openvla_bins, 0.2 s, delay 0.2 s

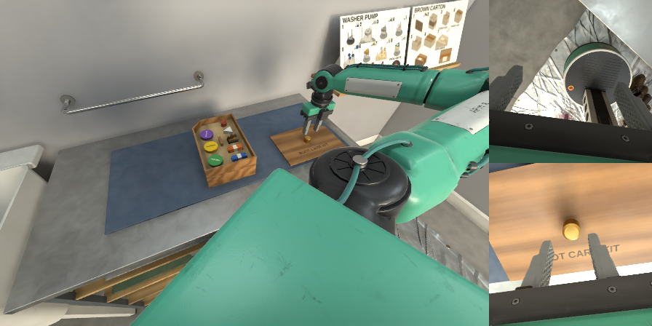R 269 -136 744, 1 64 77, 93 -29 24, 42. L -513 193 143, 1 64 77, 64 -59 49, 110. Base. Head -50 50. Camera 573, -1 -64 -77

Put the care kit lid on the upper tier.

128 138 140 128 128 128 97 128 128 128 128 128 128 255 128 128 128 128 128
